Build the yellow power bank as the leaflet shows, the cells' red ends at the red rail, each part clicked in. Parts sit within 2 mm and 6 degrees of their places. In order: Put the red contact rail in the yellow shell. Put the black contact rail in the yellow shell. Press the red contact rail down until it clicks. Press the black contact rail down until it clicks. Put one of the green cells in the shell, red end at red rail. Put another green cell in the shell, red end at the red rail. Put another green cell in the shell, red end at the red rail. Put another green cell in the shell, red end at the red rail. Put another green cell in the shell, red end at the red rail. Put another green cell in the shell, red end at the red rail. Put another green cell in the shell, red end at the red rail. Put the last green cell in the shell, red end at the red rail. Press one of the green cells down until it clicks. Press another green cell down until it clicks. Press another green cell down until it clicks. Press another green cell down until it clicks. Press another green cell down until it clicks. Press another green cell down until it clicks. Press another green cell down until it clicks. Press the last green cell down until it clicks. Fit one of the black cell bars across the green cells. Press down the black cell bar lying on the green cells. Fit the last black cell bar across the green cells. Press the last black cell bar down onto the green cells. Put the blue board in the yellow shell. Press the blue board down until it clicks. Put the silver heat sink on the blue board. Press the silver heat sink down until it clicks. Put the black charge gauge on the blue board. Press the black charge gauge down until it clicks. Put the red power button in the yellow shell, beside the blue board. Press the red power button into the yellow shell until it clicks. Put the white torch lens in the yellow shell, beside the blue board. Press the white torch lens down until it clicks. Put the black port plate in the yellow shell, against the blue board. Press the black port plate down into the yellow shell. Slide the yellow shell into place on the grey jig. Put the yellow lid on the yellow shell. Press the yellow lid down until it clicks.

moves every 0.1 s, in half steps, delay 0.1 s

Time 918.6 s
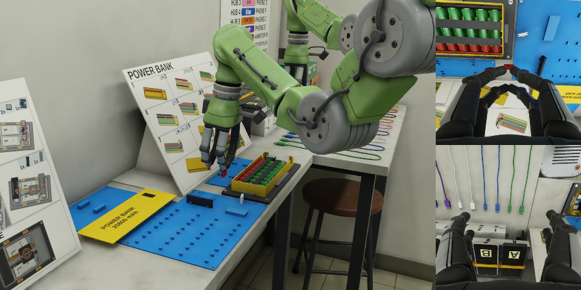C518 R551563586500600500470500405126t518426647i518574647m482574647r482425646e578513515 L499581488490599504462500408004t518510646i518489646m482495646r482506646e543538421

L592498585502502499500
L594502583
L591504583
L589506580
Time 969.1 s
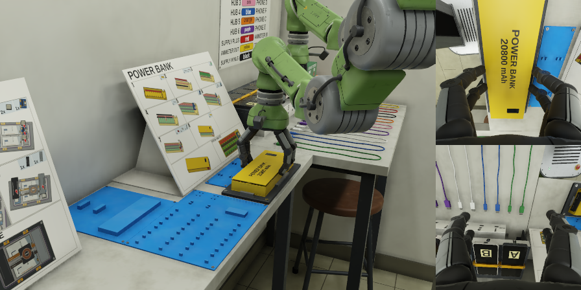C518 R551563586500600500470500405126t518426647i518574647m482574647r482425646e578513515 L526589508500600500408500539077t518547647i518454647m482454647r482546647e547535434

Lt500502500i500498500m500498500r500502500
Lt500503500r500502500
Lt500502500
L502492499i500499500m500499500r500502500
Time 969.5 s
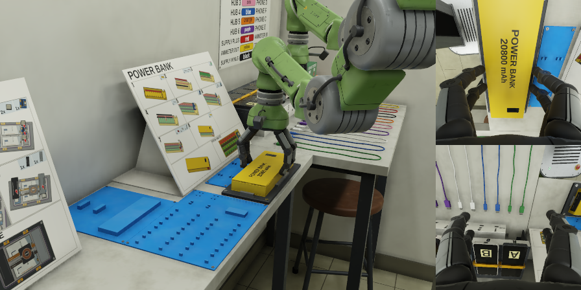C518 R551563586500600500470500405126t518426647i518574647m482574647r482425646e578513515 L526589508500600500408500539081t518549647i518452647m482452647r482548647e547535434

L502482499i500499500
L501480497t500493500i500505500m500504500r500494500
Lt500488500i500511500m500510500r500488500
Lt500489500i500511500m500511500r500488500
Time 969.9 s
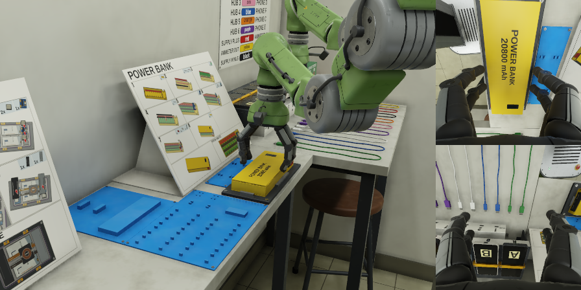C518 R551563586500600500470500405126t518426647i518574647m482574647r482425646e578513515 L526587508500600500408500539080t518548647i518452647m482452647r482548647e547534434

Lt500496500i500504500m500504500r500495500
Lt500497500i500504500m500505500r500496500
Lt500493499i500511498m500511498r500489498
Lt500498500i500502500m500502500r500498500
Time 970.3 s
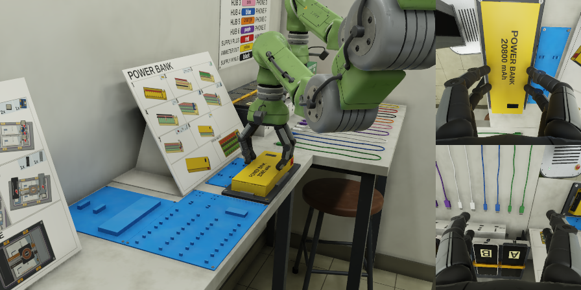C518 R551563586500600500470500405126t518426647i518574647m482574647r482425646e578513515 L526586508500600500408500539061t518538647i518461647m482461647r482538647e547534434

Li500499500m500499500
L502500499m500497500
L502504499i500499500
L501510497
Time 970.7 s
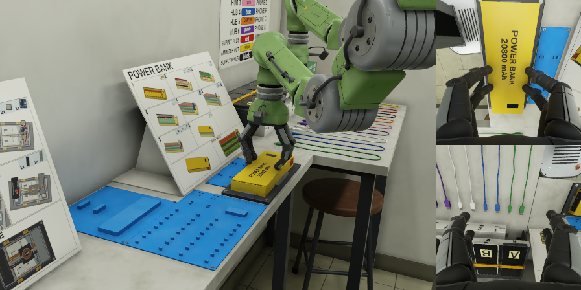C518 R551563586500600500470500405126t518426647i518574647m482574647r482425646e578513515 L526587508500600500408500539055t518536647i518464647m482464647r482535647e547534434

L501514497
L502522496
L502532496
L502536496r500501501
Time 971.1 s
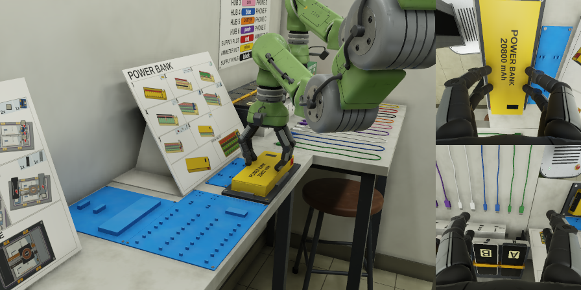C518 R551562586500600500470500405126t518426647i518574647m482574647r482425646e578513515 L525588508500600501408500539056t518536647i518464646m482464646r482535646e547534435

L502536496m500501501
Li500501502
Lm500501502r500502502
hold
L502534496i500502503
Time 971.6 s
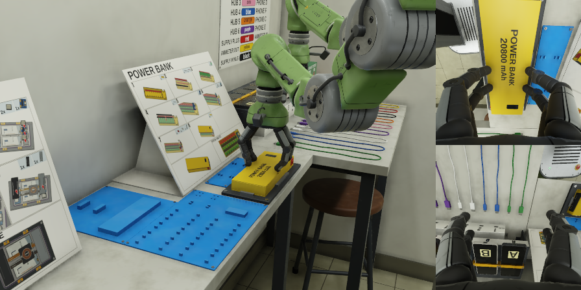C518 R551562586500600501470501405126t518426647i518574647m482574647r482425646e578513515 L525588508501600501408500540057t518536647i518463645m482463646r482535646e547534435

L502530496m500502502
L502520496
L504504495r500503502
L503482491
L505456482
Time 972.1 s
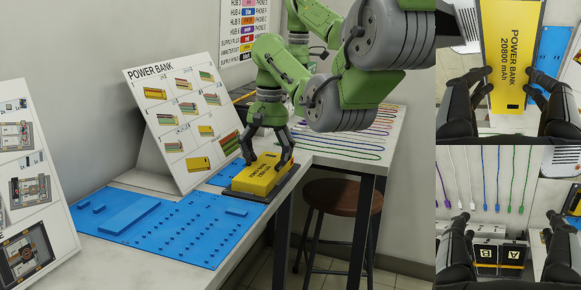C518 R551563586500600500470500405126t518426647i518574647m482574647r482425646e578513515 L526587508501600500408501540056t518536647i518464647m482464647r482536646e547534435

L507432471t500505500i500495500m500494500r500504500
L511426456t500510500i500489499m500488499r500509499
L511430453t500511500i500488499m500488499r500509499
L510440459
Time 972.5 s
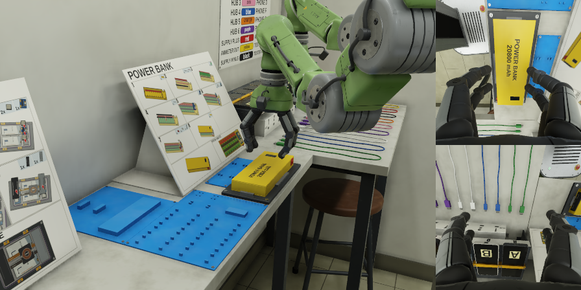C518 R551563587500600500470500405126t518426647i518574647m482574647r482425646e578513515 L526578504500600500408500540060t518539647i518463648m482462648r482540648e548534431

L508454470i500496499
L506472481
L503486491
hold
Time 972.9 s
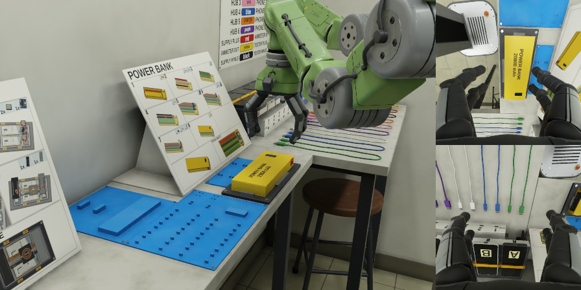C518 R551563586500600500470500405126t518426647i518574647m482574647r482425646e578513515 L528566496500600501408499539079t518548647i518453647m482453647r482547647e549530426

hold
hold
hold
hold
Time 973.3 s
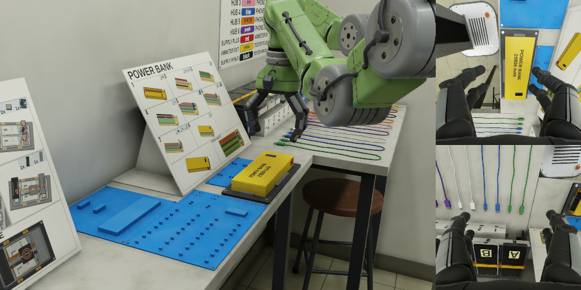C518 R551563586500600500470500405126t518426647i518574647m482574647r482425646e578513515 L529565496500600500408500539080t518548647i518452647m482452647r482547647e549529426

hold
hold
hold
hold
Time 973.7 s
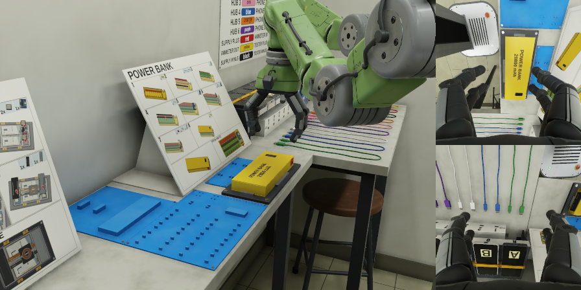C518 R551563586500600500470500405126t518426647i518574647m482574647r482425646e578513515 L529565496500600500408500539080t518548647i518452647m482452647r482547647e549529426

hold
hold
hold
hold
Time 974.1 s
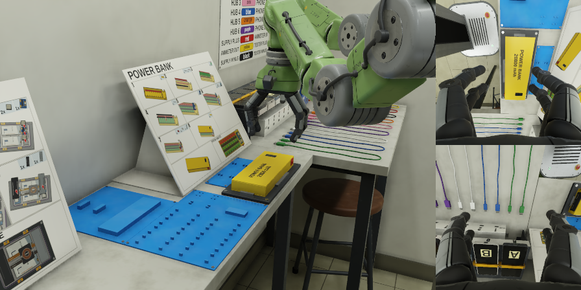C518 R551563586500600500470500405126t518426647i518574647m482574647r482425646e578513515 L528565496500600500408500539080t518548647i518452647m482452647r482547647e549529426

done
